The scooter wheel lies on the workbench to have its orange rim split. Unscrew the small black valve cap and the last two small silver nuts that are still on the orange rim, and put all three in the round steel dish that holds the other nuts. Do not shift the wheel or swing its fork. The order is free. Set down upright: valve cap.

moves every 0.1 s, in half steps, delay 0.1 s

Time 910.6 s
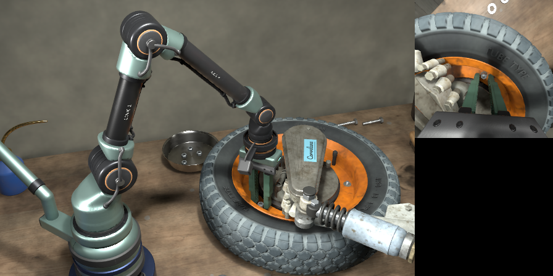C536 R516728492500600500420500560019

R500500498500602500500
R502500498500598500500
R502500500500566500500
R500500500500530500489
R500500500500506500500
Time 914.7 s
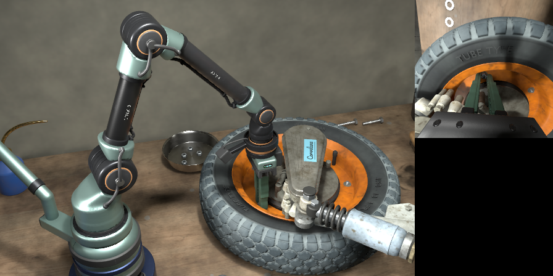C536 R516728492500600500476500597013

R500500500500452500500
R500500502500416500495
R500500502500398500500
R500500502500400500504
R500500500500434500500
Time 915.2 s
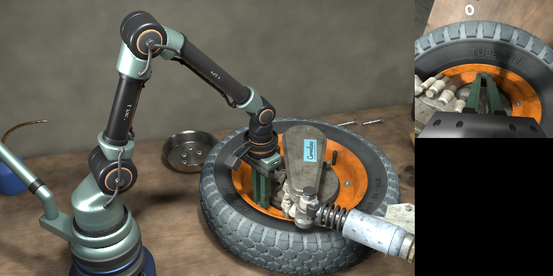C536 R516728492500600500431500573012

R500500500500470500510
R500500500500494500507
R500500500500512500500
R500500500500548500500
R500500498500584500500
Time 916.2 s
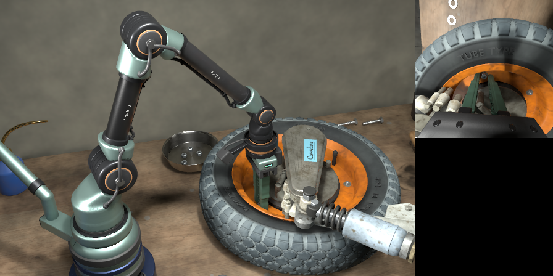C536 R516728491500600500472500596019

R500500500500488500500
R500500500500452500500
R500500502500416500500
R500500502500398500500
R500500502500402500495
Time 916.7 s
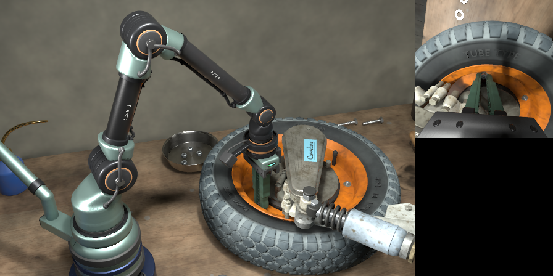C536 R516728492500600500438500579013

R500500502500434500500
R500500500500470500510
R500500500500494500507
R500500500500512500500
R500500500500548500500
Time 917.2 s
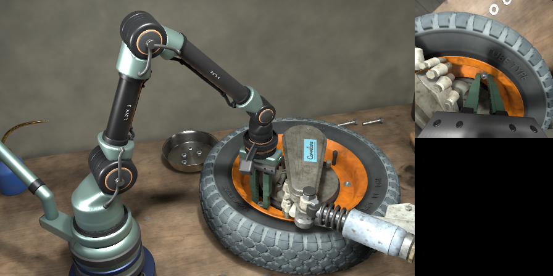C536 R516727492500600500413500549019

R502500498500584500500
R502500498500602500500
R500500498500598500500
R500500500500566500500
R500500500500530500489
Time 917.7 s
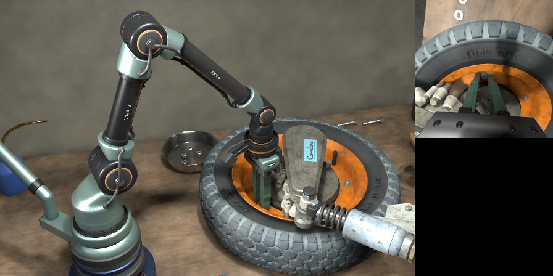C536 R516727492500600500463500593019

R500500500500506500500
R500500500500488500500
R500500500500452500500
R500500502500416500500
R500500502500400500500
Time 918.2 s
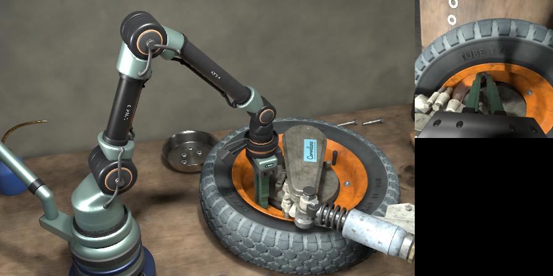C536 R516727492500600500454500589013

R498500502500402500495
R500500500500434500500
R500500500500470500510
R500500500500494500507
R500500500500512500500
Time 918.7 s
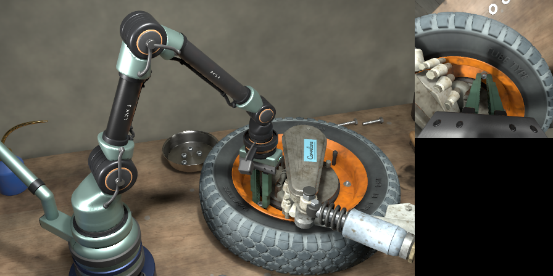C536 R516727492500600500413500548012

R500500498500548500500
R500500498500584500500
R500500498500602500500
R502500498500598500500
R502500500500566500500
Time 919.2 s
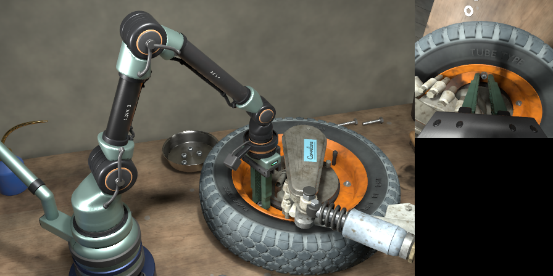C536 R516727492500600500448500585019

R500500500500530500489
R500500500500504500500
R500500500500488500500
R500500502500452500500
R498500502500416500500
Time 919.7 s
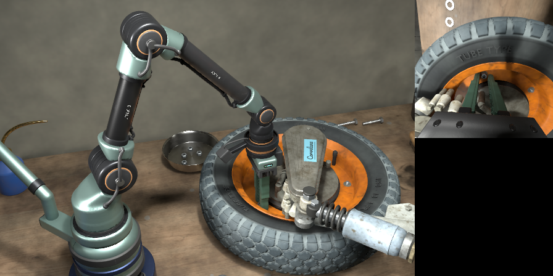C536 R516727492500600500469500595019

R498500502500396500500
R500500502500396500500
R500500500500432500500
R500500500500474500500
hold
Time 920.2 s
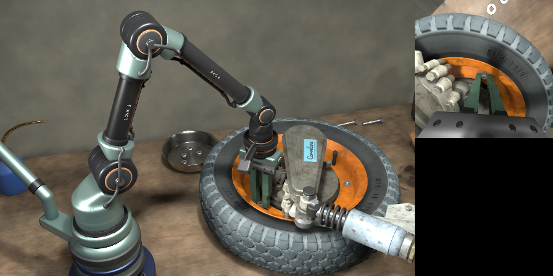C536 R516727492500600500412500548014

R500500500500500500500
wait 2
R500500500500504500510
R500500500500514500505
R502500500500548500500
R502500498500584500500
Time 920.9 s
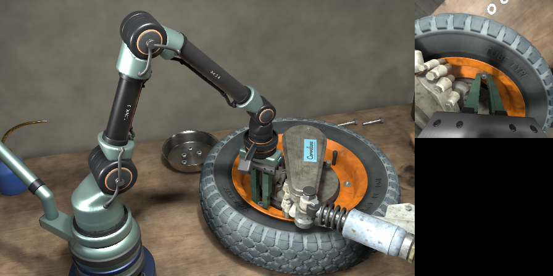C536 R516727492500600500421500561019

R500500498500600500500
R500500498500598500500
R500500500500566500500
R500500500500530500490
R500500500500504500500
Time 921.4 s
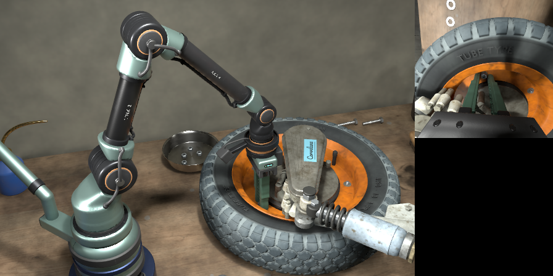C536 R516727492500600500476500597013

R500500500500488500500
R500500500500452500500
R500500500500416500495
R498500502500398500500
R498500500500402500504
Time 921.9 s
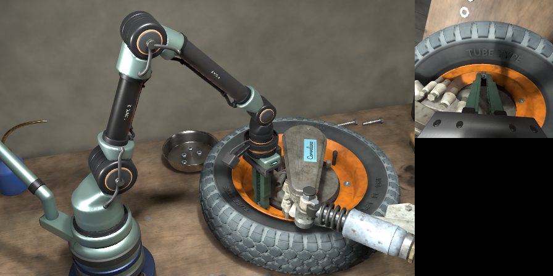C536 R516727492500600500438500579012

R498500500500434500500
R500500500500470500510
R500500500500494500507
R500500500500512500500
R500500498500548500500
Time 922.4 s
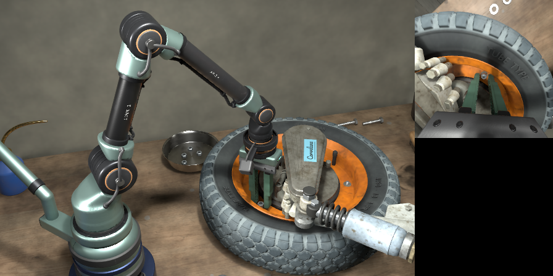C536 R516727492500600500413500549019

R502500498500584500500
R502498498500602500500
R500500498500598500500
R500500500500566500500
R500500500500530500489
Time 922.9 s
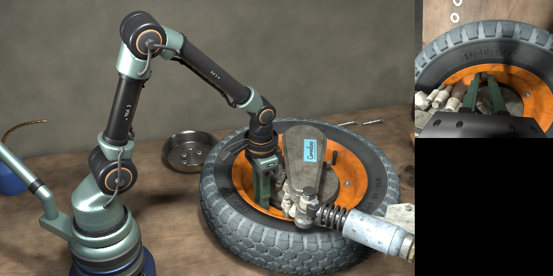C536 R516727491500600500473500596019

R500500500500506500500
R500500500500488500500
R500500502500452500500
R500500502500416500500
R500500502500398500500
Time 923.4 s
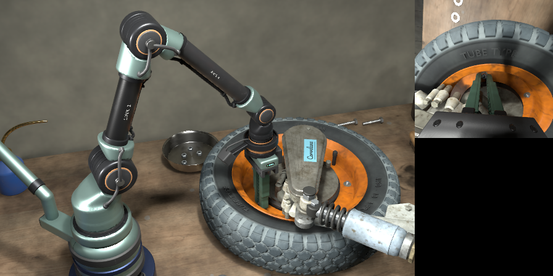C536 R516727492500600500454500589013

R500500502500402500495
R500500500500434500500
R500500500500470500510
R500500500500494500507
R500500500500512500500
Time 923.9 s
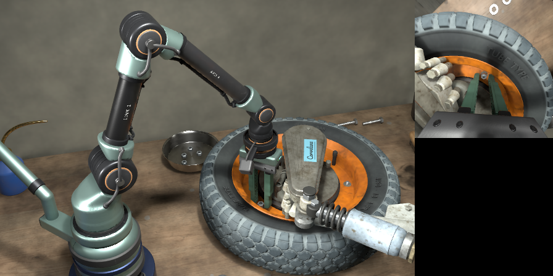C536 R516727492500600500412500548022

R500500500500548500500
R500500498500584500500
R500500498500600500500
R502500498500598500500
R502500498500566500500
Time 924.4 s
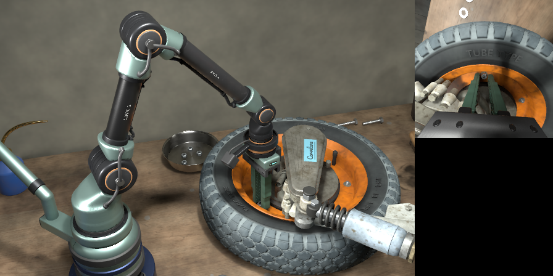C536 R516727492500600500463500593019

R500500500500530500489
R498500500500506500500
R500500500500488500500
R500500500500452500500
R500500502500416500500
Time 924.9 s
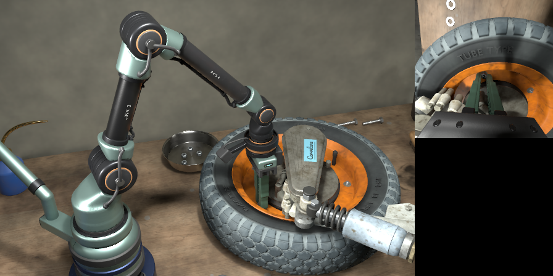C536 R516727492500600500462500593013

R498500502500398500495
R498500500500402500500
R498500500500434500504
R500500500500470500510
R500500500500494502507
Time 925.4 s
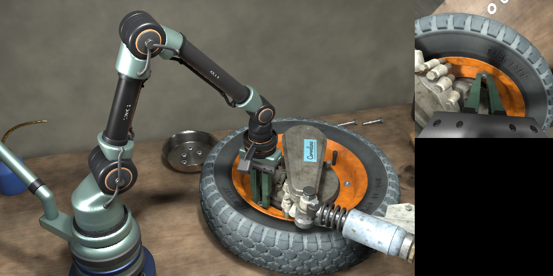C536 R516727492500600500413500550022

R500500500500512500500
R500500498500548500500
R500500498500584500500
R502500498500602500500
R502500498500598500500
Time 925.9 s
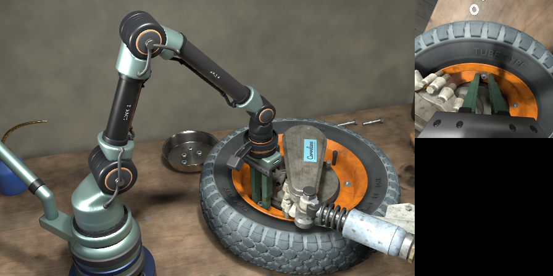C536 R516727492500600500448500585019

R502500500500566500500
R500500500500530500489
R498500500500504500500
R498500500500488500500
R500500500500452500500
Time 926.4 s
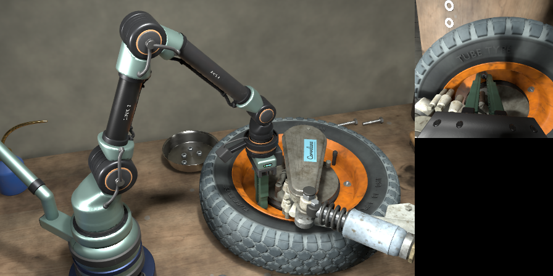C536 R516727492500600500473500596013

R500500502500416500500
R500500502500400500495
R500500502500402500500
R500500500500434500504
R500500500500470500510
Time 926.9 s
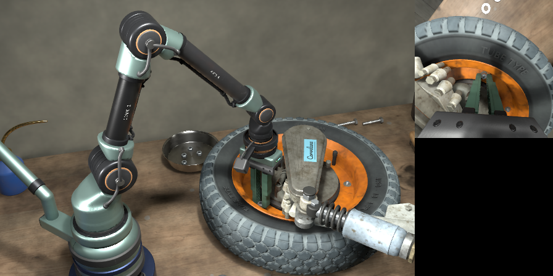C536 R516727492500600500414500552012

R500500500500494500507
R500500500500512500500
R500500498500548500500
R500500498500584500500
R500500498500606500500
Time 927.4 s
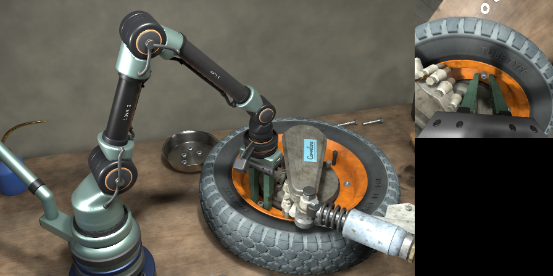C536 R516727492500600500433500574022

R502500498500604500500
R502500500500568500500
R500500500
hold
R500500500500500500500
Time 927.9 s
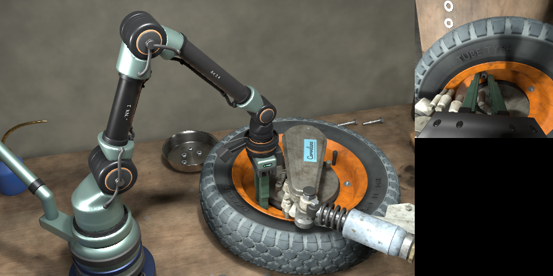C536 R516727491500600500477500597019

R500500500
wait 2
R500500500500496500489
R500500500500486500500
R500500502500452500500
R500500502500416500500
R500500502500398500500
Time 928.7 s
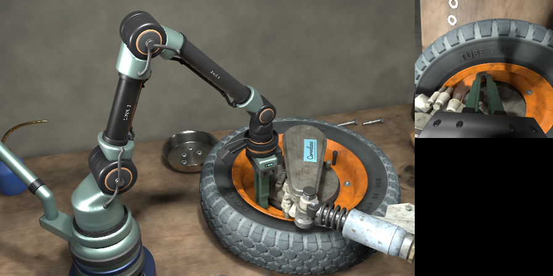C536 R516727492500600500454500589013

R498500502500402500495
R500500502500434500500
R500500500500470500510
R500500500500496500507
R500500500500514500500
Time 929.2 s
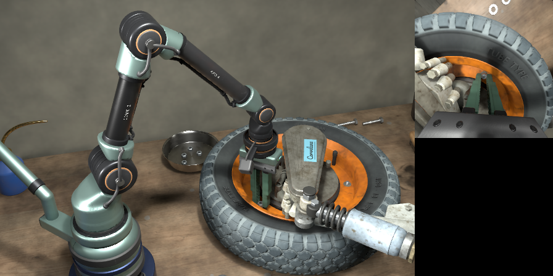C536 R516727492500600500412500548012

R500500500500548500500
R500500498500582500500
R500500498500600500500
R502500498500598500500
R502500498500568500500
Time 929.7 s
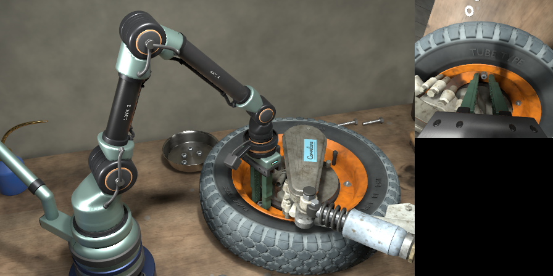C536 R516727492500600500455500589022

R500500500500532500489
R498500500500506500500
R500500500500488500500
R500500500500452500500
R500500502500416500495
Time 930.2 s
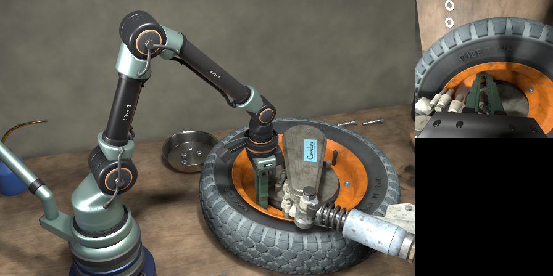C536 R516727492500600500469500595013

R498500502500398500500
R498500502500402500504
R498500500500434500500
R500500500500470500510
R500500500500494500507
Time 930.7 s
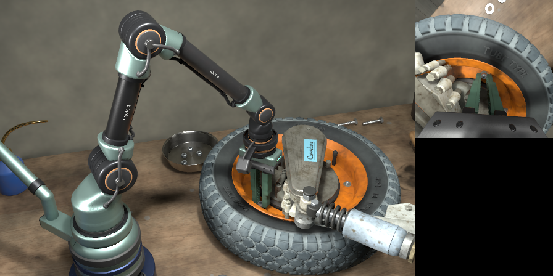C536 R516727492500600500414500552012

R502500500500512500500
R500500500500548500500
R500500498500584500500
R500500498500602500500
R502500498500598500500
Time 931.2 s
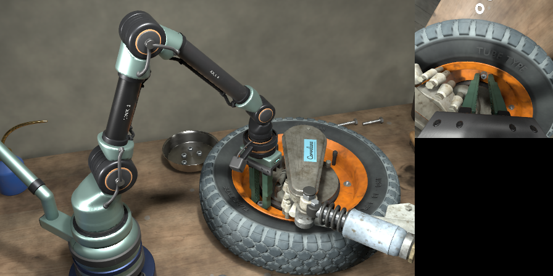C536 R516727492500600500440500580019

R502500500500564500500
R500500500500530500489
R500500500500506500500
R500500500500488500500
R500500500500452500500
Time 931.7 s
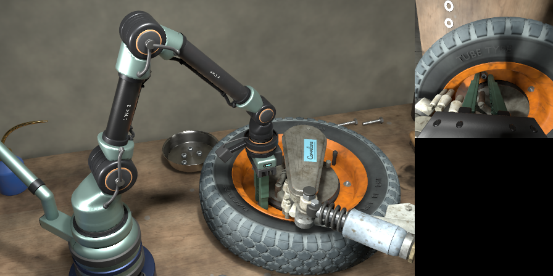C536 R516727492500600500475500597013

R498500502500416500500
R498500502500398500500
R498500502500402500495
R498500500500434502500
R498500500500470502510
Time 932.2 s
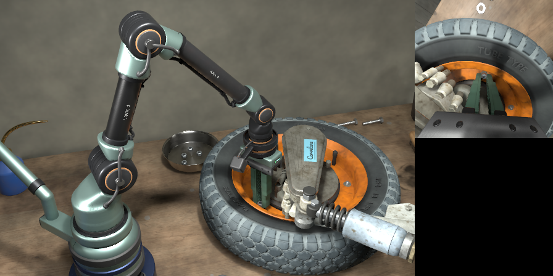C536 R516727492500600500416500554012

R500500500500494500507
R500500500500512500500
R500500500500548500500
R502500498500584500500
R502500498500600500500
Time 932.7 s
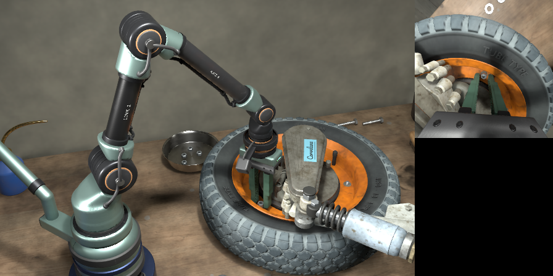C536 R516727492500600500426500567019

R500500498500598500500
R500500498500566500500
R500500500500530500489
R500500500500506500500
R500500500500488500500
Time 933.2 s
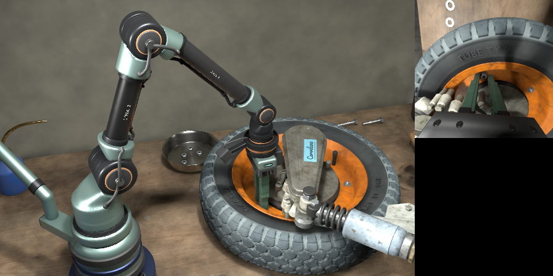C536 R516727491500600500476500597019

R500500500500452500500
R500500502500416500500
R500500502500398500500
R500500502500402500495
R500500502500434500500
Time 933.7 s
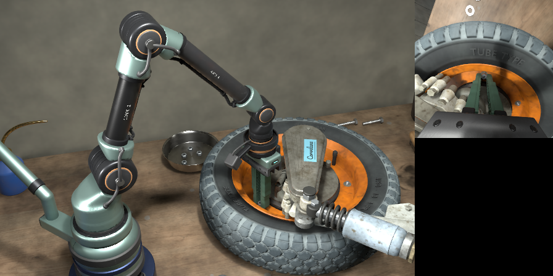C536 R516727492500600500431500573012

R500500500500470500510
R500500500500494500507
R500500500500512500500
R500500500500548500500
R500500498500584500500
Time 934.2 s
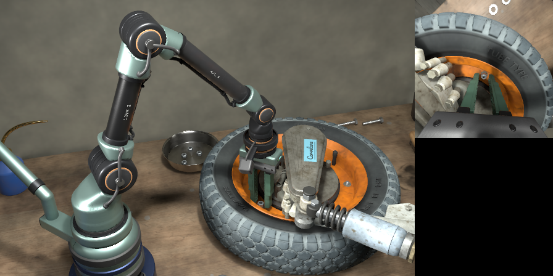C536 R516727492500600500414500551019

R500500498500602500500
R500500498500598500500
R502500500500566500500
R502500500500530500489
R500500500500506500500
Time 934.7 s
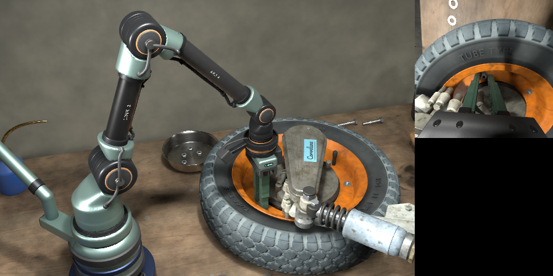C536 R516727492500600500473500596019

R498500500500488500500
R498500500500452500500
R498500502500416500500
R498500502500394500500
R498500502500394500495
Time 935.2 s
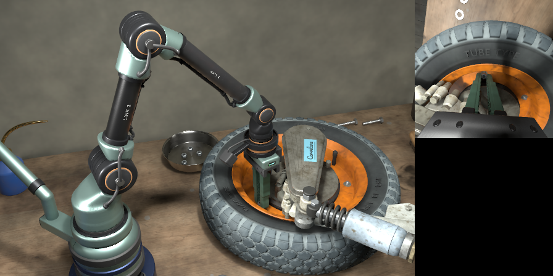C536 R516727492500600500439500579012

R498500500500432502500
R500500500500476502504
R500500500500496500500
hold
hold
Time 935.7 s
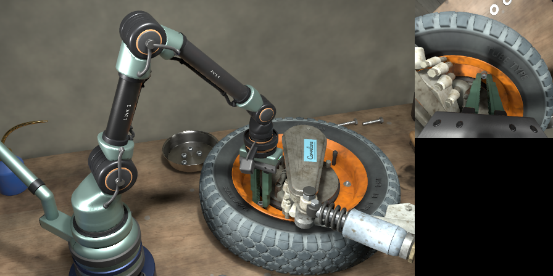C536 R516727492500600500412500548012

hold
R500500500500504500510
R500500500500514500507
R500500498500548500500
R500500498500584500500
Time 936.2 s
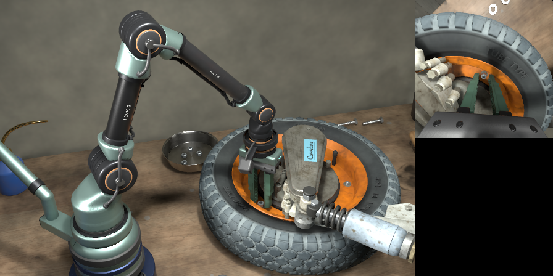C536 R516727492500600500414500552022

R502500498500602500500
R502500498500598500500
R500500498500566500500
R500500500500530500489
R500500500500506500500
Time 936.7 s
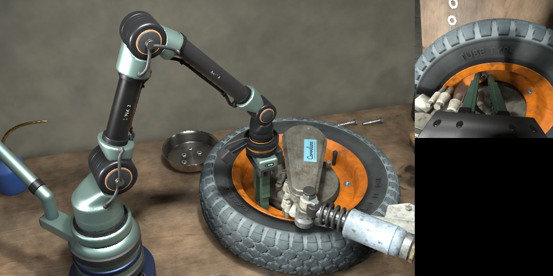C536 R516727491500600500473500596019

R500500500500488500500
R500500500500452500500
R500500502500416500495
R500500502500398500500
R500500502500400500504
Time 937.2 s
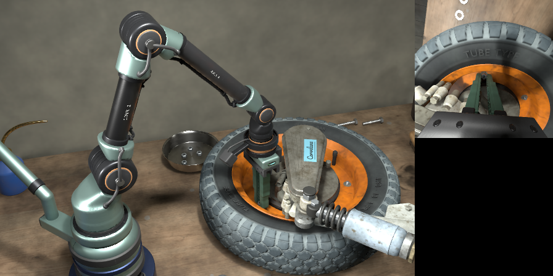C536 R516727492500600500439500579012

R500500502500434500500
R500500500500470500510
R500500500500494500507
R500500500500512500500
R500500500500548500500
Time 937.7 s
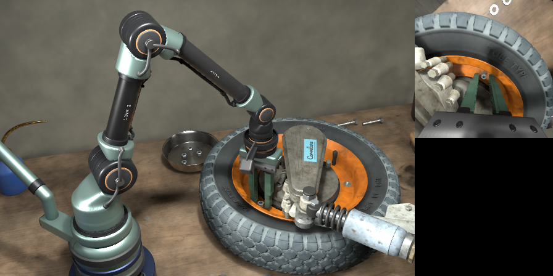C536 R516727492500600500413500549019

R500500498500584500500
R500500498500602500500
R500500498500598500500
R500500500500566500500
R500500500500530500489
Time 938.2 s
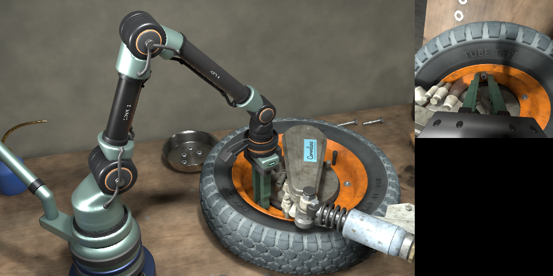C536 R516727492500600500463500593019

R500500500500506500500
R500500500500488500500
R500500500500452500500
R500500502500416500500
R500500502500400500500
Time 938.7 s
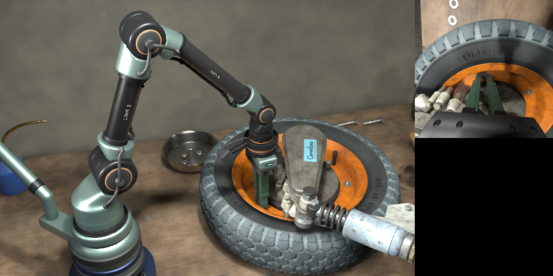C536 R516727492500600500462500592013

R500500502500402500495
R500500502500434500500
R500500500500470500510
R500500500500494500507
R500500500500512500500
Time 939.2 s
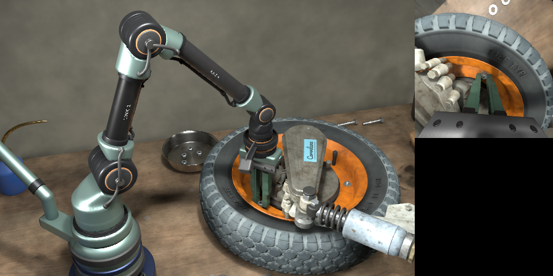C536 R516727492500600500412500548012

R500500500500548500500
R502500498500584500500
R502500498500602500500
R500500498500598500500
R500500500500566500500
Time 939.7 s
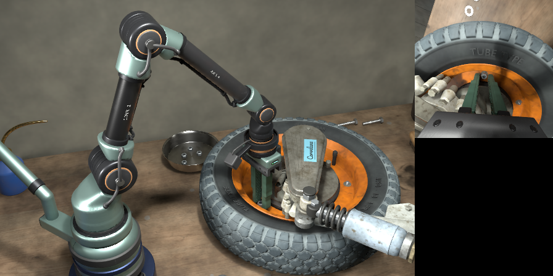C536 R516727492500600500456500590019

R500500500500530500489
R500500500500504500500
R500500500500488500500
R500500500500452500500
R498500502500416500500
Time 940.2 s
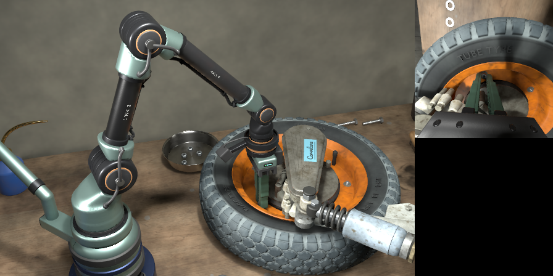C536 R516727492500600500469500595013

R498498502500400500495
R498498502500402500500
R498496500500434500504
R498496500500470500500
hold
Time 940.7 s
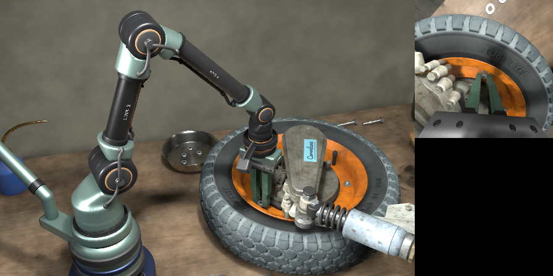C536 R516727492501600500413500550012

R500496500500498502500
hold
hold
hold
hold
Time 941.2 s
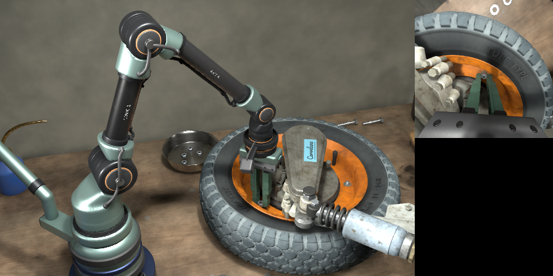C536 R516727492500600500412500548012

R500498500500504500510
R500500500500514500507
R500500498500548500500
R500500498500584500500
R500500498500602500500
R500500498500598500500
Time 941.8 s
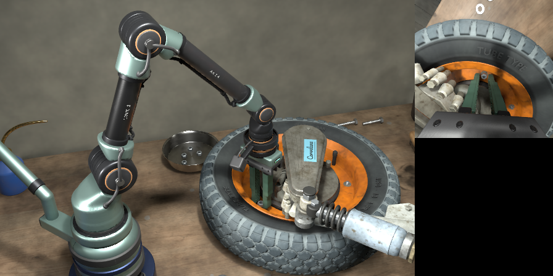C536 R516727492500600500440500580019

R500500498500566500500
R500500500500530500489
R500500500500506500500
R500500500500488500500
R500500500500452500500
